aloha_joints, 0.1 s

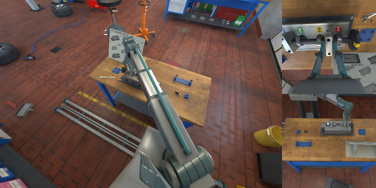R joints -49 98 142 142 0 -98 48, 530 557 172, 0 0 -100, -2 100 0, 20. Torso joints 654. Base. Head 27 60. Camera 14 201 777, 45 23 -87, 46 -89 0
[-0.860, 1.713, 0.142, 0.142, -0.001, -1.717, 0.840, 0.20, 0.654, 0.000, 0.000, 0.000, 0.474, 1.046]

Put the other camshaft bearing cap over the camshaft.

[-0.860, 1.705, 0.141, 0.141, -0.001, -1.708, 0.840, 0.10, 0.654, 0.000, 0.000, 0.000, 0.473, 1.046]
